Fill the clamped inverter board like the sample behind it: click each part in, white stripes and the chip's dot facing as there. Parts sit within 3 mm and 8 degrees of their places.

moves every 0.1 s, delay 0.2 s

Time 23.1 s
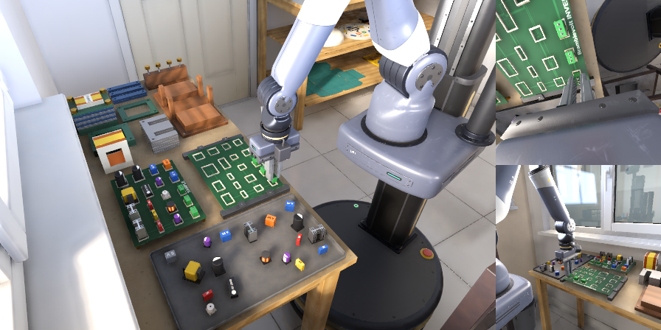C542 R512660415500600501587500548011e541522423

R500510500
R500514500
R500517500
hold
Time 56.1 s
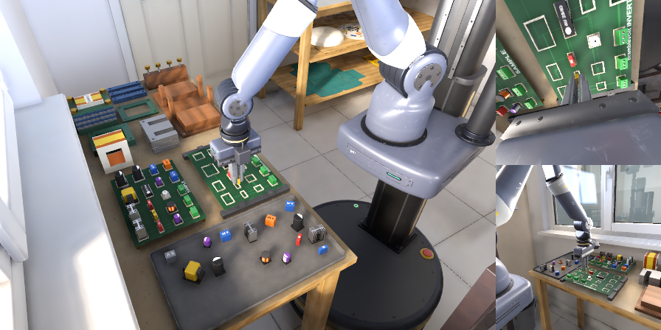C542 R490659412500600500587500549006e533528423

R500506499
R500507499501500500500
R500508500
R501512501
R501516500
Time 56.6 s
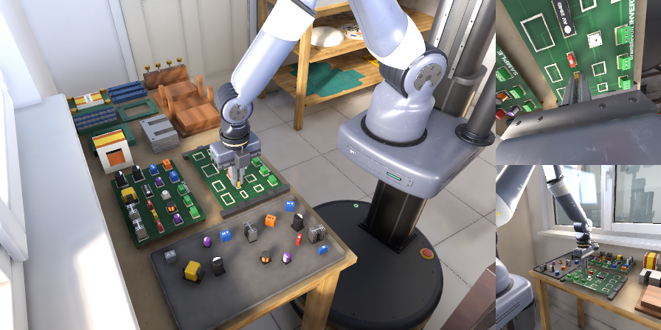C542 R489661412500600501587499549006e531529422

R501517500
hold
hold
R501509500
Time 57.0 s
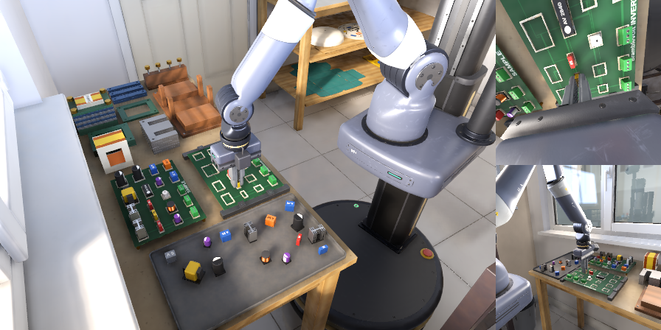C542 R490662412499600501587500549006e531530422

R501502500
R501500500
R501500500500500500510
R501500500500500500509
hold
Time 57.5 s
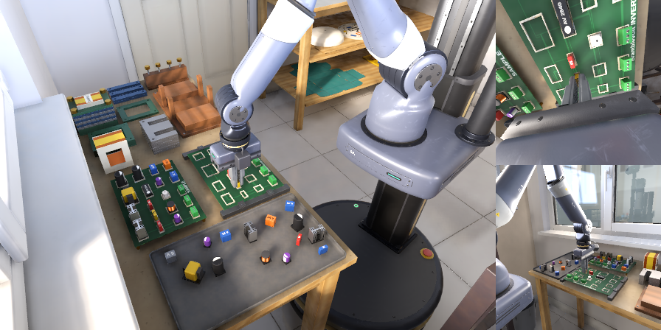C542 R490662412500600501587499549006e531530422

R500499501
R500498501
R501490500500501500500
R504482496500503500500
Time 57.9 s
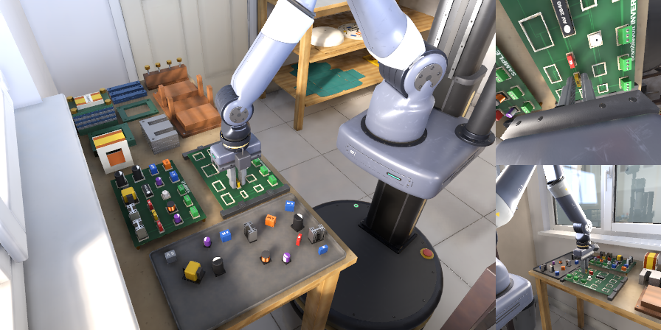C542 R490662412500600502587499549015e531529422

R514475484499510500500
R526474470499518500503
R536479458499525500500
R541487451499530500500
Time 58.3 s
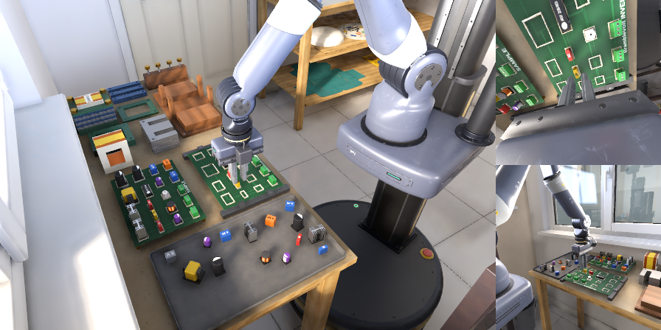C542 R492655409500600501591500542015e537525422

R543495449499532500500
R544501448499532499500
R540507452499529499500
R534512459499525500500
